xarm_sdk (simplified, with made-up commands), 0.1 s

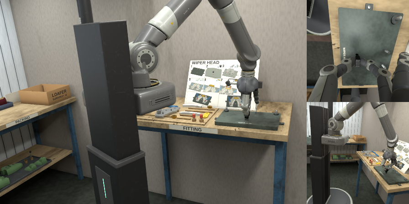R 587 -112 67, 4 5 -100, 91 40 6, 8, tips 0 -17 175, 30 118 163, 0 14 177, -30 119 162. Base. Camera -561 -864 523, 59 76 -27, 77 -63 -9
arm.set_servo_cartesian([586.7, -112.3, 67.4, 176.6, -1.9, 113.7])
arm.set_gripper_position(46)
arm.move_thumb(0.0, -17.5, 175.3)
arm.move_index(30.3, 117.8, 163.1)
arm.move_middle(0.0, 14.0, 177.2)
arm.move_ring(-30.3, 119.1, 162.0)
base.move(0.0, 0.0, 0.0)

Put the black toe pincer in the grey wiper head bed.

arm.set_servo_cartesian([586.3, -111.7, 62.3, 176.3, -2.3, 113.7])
arm.set_gripper_position(0)
arm.move_thumb(0.0, -4.3, 169.8)
arm.move_middle(0.0, -5.6, 168.7)
arm.move_ring(-30.3, 119.1, 162.2)
